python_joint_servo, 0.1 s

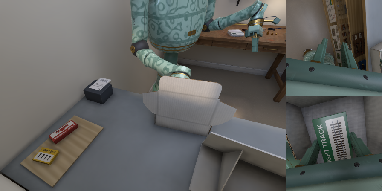R joints 0 8 0 91 46 -93 -11, 386 -249 39, 22 17 -96, 61 -79 0, 69. L joints -5 12 10 125 68 -113 51, 377 269 211, 44 -27 -85, 9 -93 34, 32. Torso joints 534. Base. Camera 671 -684 559, -64 42 -64, 58 82 -4
right.servo_j([0.008, 0.134, -0.005, 1.591, 0.796, -1.623, -0.187])
right.gripper.move(0.069)
left.servo_j([-0.094, 0.209, 0.176, 2.184, 1.195, -1.978, 0.886])
left.gripper.move(0.032)
torso.move(0.534)
base.move(0.000, 0.000, 0.000)

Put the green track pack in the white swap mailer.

right.servo_j([0.009, 0.140, -0.018, 1.524, 0.765, -1.531, -0.230])
right.gripper.move(0.064)
